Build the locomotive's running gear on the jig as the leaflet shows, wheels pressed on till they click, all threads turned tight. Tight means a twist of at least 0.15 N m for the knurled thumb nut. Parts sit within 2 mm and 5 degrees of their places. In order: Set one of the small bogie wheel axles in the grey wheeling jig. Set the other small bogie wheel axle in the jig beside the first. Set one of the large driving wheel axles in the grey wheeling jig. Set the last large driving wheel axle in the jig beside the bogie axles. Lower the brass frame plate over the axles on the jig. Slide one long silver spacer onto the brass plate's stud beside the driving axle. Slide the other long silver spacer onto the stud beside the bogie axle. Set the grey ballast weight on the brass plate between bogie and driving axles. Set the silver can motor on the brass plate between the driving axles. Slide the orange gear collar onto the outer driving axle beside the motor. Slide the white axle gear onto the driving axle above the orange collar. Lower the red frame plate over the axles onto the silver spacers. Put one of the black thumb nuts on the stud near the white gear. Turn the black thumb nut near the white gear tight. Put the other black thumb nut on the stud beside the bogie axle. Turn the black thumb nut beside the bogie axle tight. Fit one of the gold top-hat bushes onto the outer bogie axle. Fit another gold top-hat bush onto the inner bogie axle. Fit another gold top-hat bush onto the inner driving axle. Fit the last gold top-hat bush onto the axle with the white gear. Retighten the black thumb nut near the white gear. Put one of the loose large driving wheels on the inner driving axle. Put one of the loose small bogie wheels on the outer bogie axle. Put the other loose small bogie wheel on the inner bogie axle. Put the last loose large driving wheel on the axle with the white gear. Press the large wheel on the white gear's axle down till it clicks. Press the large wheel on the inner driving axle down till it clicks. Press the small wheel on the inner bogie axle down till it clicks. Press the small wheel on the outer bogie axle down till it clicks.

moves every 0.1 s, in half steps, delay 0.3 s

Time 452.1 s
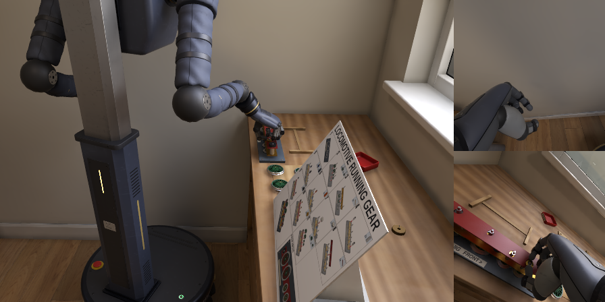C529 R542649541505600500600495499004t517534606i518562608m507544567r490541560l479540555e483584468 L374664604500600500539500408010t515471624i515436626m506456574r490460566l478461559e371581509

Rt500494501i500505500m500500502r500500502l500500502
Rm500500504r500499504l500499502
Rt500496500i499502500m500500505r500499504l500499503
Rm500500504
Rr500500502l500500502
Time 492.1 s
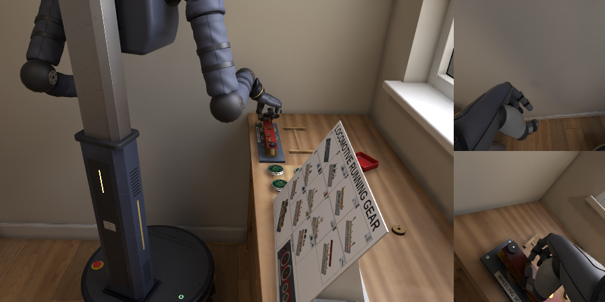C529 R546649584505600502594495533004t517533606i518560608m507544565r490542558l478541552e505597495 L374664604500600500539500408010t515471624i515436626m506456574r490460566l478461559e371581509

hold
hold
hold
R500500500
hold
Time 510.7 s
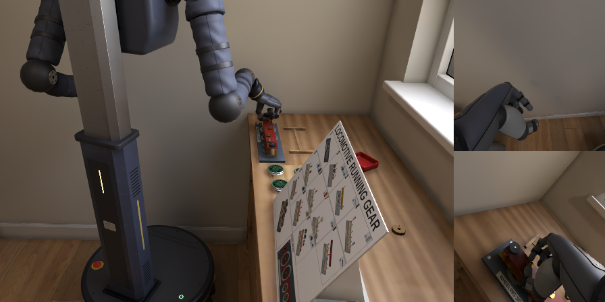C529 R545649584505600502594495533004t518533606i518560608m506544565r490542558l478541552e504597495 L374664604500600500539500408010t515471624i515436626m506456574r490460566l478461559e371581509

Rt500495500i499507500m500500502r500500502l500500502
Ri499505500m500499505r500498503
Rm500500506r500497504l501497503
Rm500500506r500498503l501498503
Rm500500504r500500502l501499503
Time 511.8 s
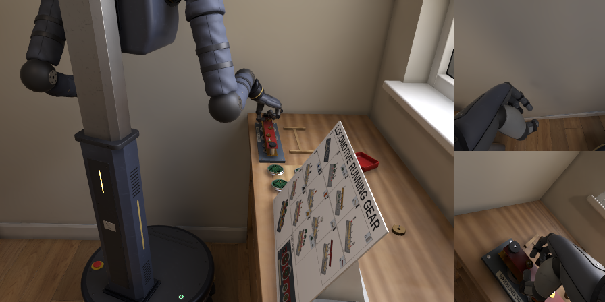C529 R545649584505600502594495533015t518526606i517568608m506544574r490539564l479539558e504597495 L374664604500600500539500408010t515471624i515436626m506456574r490460566l478461559e371581509

R500450500
R498444516498502502500
R494450546498506504500e514514558
R494476560498506506500
R496512552496506506500
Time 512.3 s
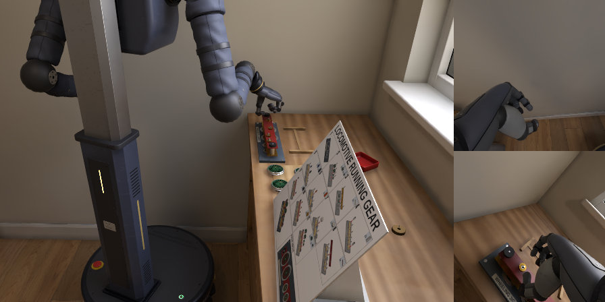C529 R545641584505600502594495533020t517522606i517571607m506544574r490540566l478539559e505597495 L374664604500600500539500408010t515471624i515436626m506456574r490460566l478461559e371581509

R498528530498504504500
R498520510
R500508500
hold
hold
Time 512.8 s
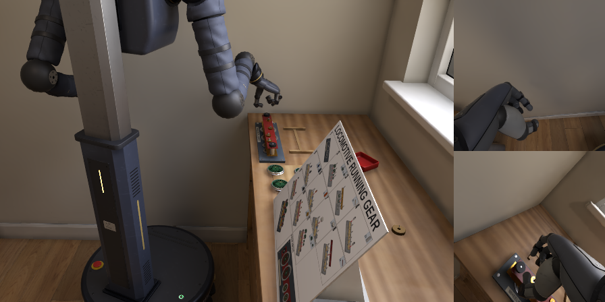C529 R544640596500600500596500529020t517522606i517571607m506544574r490540566l478539559e506600509 L374664604500600500539499408010t515471624i515436626m506456574r490460566l478461559e371581509

hold
R500508500
R500518500
R500528500
R500534500
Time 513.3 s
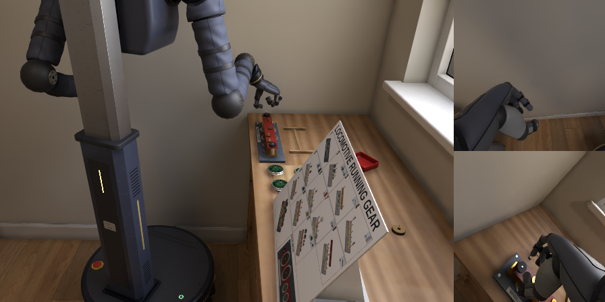C529 R544641596501600500596499529020t517522606i517571607m506544574r490540566l478539559e506600509 L374664604500600500539500408010t515471624i515436626m506456574r490460566l478461559e371581509

R498530500500500502500
R498522500
R500510500
hold
hold
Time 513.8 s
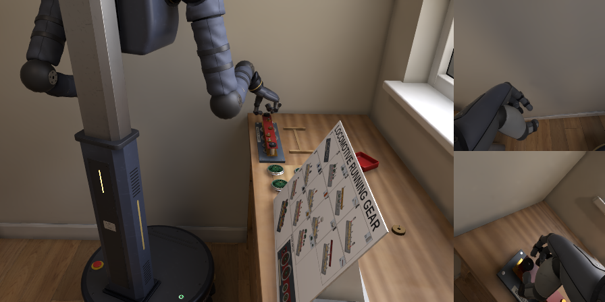C529 R544648596500600500596500529020t517522606i517571607m506544574r490540566l478539559e504600509 L374664604500600500539500408010t515471624i515436626m506456574r490460566l478461559e371581509

R502500500t500505500i500495500
hold
R502498500i500495500
Rt501502500i501495500
Rt501502500i501495500
R500500500t500502500i500498500
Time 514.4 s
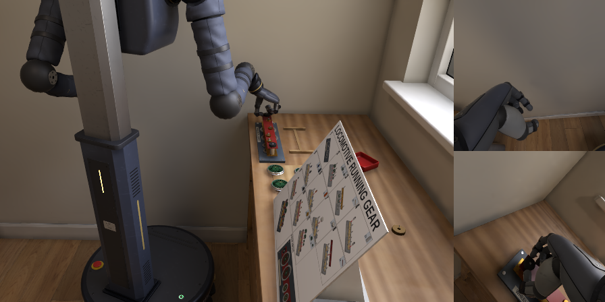C529 R544649596500600500596500529014t517526606i517567607m506544574r490540566l478539559e504600509 L374664604500600500539500408010t515471624i515436626m506456574r490460566l478461559e371581509

Rt500503500i500501500
Rt500501499i500497499
Rt500504498i501493497m500500497r500500498l501501498
Rt501507496i502490495r500500497
Rm500500497r500500497l501501497
Rt501509497i502489496m500500497r500500497
Rt500508497i501490496m500500497r500500497l500500498
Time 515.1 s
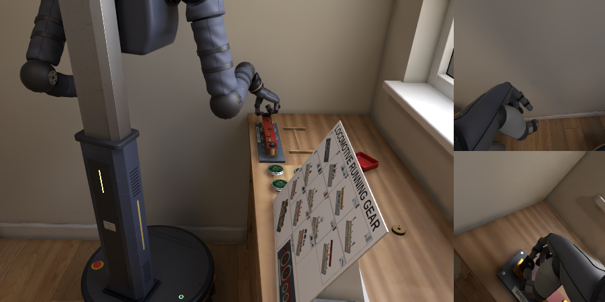C529 R544649596500600500596500529010t517529606i518564608m506544573r490540565l479539559e504600509 L374664604500600500539500408010t515471624i515436626m506456574r490460566l478461559e371581509

R502502500i501489495m500500497r500500497l500500498
Rt501508496i502489495m500500497r500500497l500500498
R502502498m500500497r500501497l500501498
hold
R502502500m500500497r500501498l500501498
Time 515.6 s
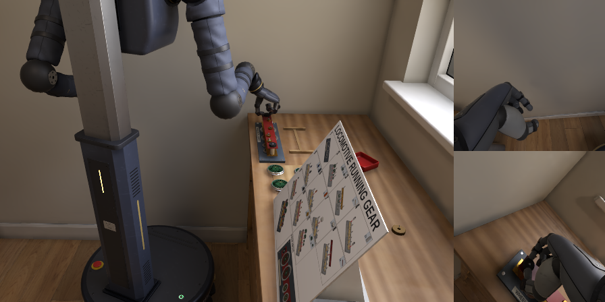C529 R544649596500600500596500529009t517529606i518563608m507544568r490540560l479540555e505600509 L374664604500600500539500408010t515471624i515436626m506456574r490460566l478461559e371581509

hold
hold
R502502500m500501499r499501499l500501499
R504502500
hold
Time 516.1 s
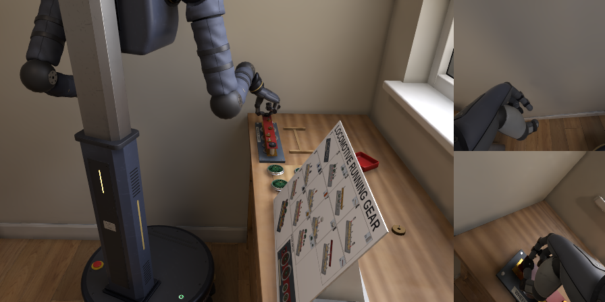C529 R545649596500600500596500529009t518529607i518563608m507544563r490541557l478541552e505600509 L374664604500600500539500408010t515471624i515436626m506456574r490460566l478461559e371581509

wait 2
Rt500504498i501494497r500501500
Rt499500500i500499500r501500500
Rt500498500i500501500r500499500
Rt500497500i500503500r499500500
Rt500496501i500505500r499500500
Rt499495501i499506500m500499503r500499502l500499501
Rt499497500m500499507r500499504l501497503
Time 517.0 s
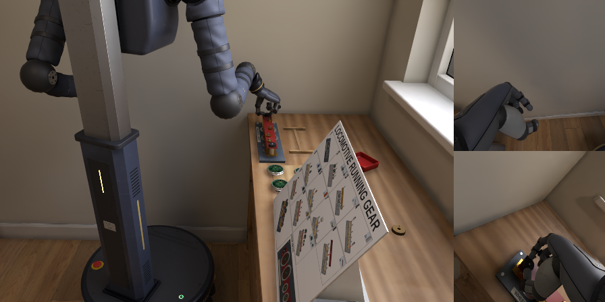C529 R545649596500600500596500529011t518528606i518564608m507545563r490541556l478542551e505600509 L374664604500600500539500408010t515471624i515436626m506456574r490460566l478461559e371581509

Rt499499499i499502499m500498507l500499504
Rm500500506r500500506l500499503
Rm500500505l500501504
Rr500500504
Rl501500502
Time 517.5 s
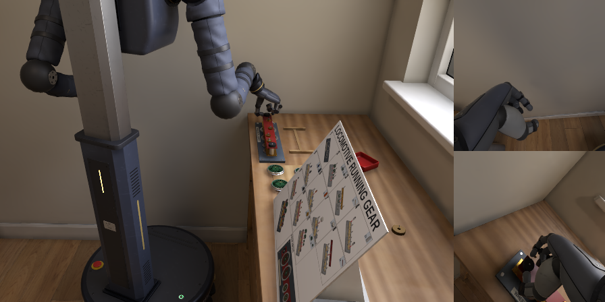C529 R545649596500600500596500529018t517523607i517570608m507543570r490541560l478540554e505600509 L374664604500600500539500408010t515471624i515436626m506456574r490460566l478461559e371581509

Rr500500502
R500494498l500499501
R500486498
R500474494500500498500l500500501
R500466486l501500501
R500470470500500496500e506490468
